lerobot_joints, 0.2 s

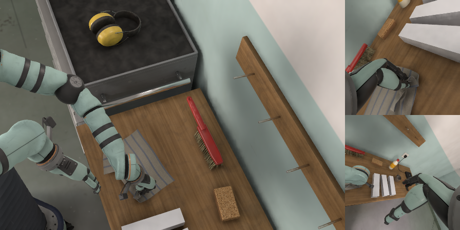R joints 128 26 -103 93 -112 75 -106, 461 80 1214, 0 0 -100, 100 0 0, 81, tips 13 -10 103, 18 89 104, 3 90 105. L joints 51 33 -59 59 63 -76 91, 560 238 843, -23 -13 -97, -84 -48 26, 0, tips 12 -31 106, 18 -41 105, 3 -39 106. Torso joints 364. Camera 760 -220 2244, -13 48 -87, 92 38 7
{"right_j1.pos": 128.5, "right_j2.pos": 25.7, "right_j3.pos": -102.7, "right_j4.pos": 92.6, "right_j5.pos": -111.5, "right_j6.pos": 75.2, "right_j7.pos": -106.2, "right_grip.pos": 100, "right_thumb_x.pos": 12.6, "right_thumb_y.pos": -10.3, "right_thumb_z.pos": 103.3, "right_index_x.pos": 17.8, "right_index_y.pos": 89.0, "right_index_z.pos": 104.3, "right_middle_x.pos": 3.4, "right_middle_y.pos": 89.6, "right_middle_z.pos": 105.3, "left_j1.pos": 50.7, "left_j2.pos": 33.3, "left_j3.pos": -59.2, "left_j4.pos": 59.5, "left_j5.pos": 62.8, "left_j6.pos": -76.3, "left_j7.pos": 91.5, "left_grip.pos": 0, "left_thumb_x.pos": 11.6, "left_thumb_y.pos": -30.8, "left_thumb_z.pos": 105.7, "left_index_x.pos": 18.2, "left_index_y.pos": -40.7, "left_index_z.pos": 105.0, "left_middle_x.pos": 3.1, "left_middle_y.pos": -39.1, "left_middle_z.pos": 105.7, "t1.pos": 364.4}

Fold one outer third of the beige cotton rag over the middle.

{"right_j1.pos": 128.5, "right_j2.pos": 25.6, "right_j3.pos": -102.7, "right_j4.pos": 92.6, "right_j5.pos": -111.5, "right_j6.pos": 75.2, "right_j7.pos": -106.2, "right_grip.pos": 100, "right_thumb_x.pos": 12.6, "right_thumb_y.pos": -10.3, "right_thumb_z.pos": 103.3, "right_index_x.pos": 17.8, "right_index_y.pos": 89.0, "right_index_z.pos": 104.3, "right_middle_x.pos": 3.4, "right_middle_y.pos": 89.6, "right_middle_z.pos": 105.3, "left_j1.pos": 50.9, "left_j2.pos": 32.8, "left_j3.pos": -59.3, "left_j4.pos": 58.7, "left_j5.pos": 62.1, "left_j6.pos": -75.8, "left_j7.pos": 91.5, "left_grip.pos": 0, "left_thumb_x.pos": 14.8, "left_thumb_y.pos": -57.0, "left_thumb_z.pos": 94.4, "left_index_x.pos": 15.8, "left_index_y.pos": -26.7, "left_index_z.pos": 98.0, "left_middle_x.pos": 4.4, "left_middle_y.pos": -30.6, "left_middle_z.pos": 100.9, "t1.pos": 364.4}
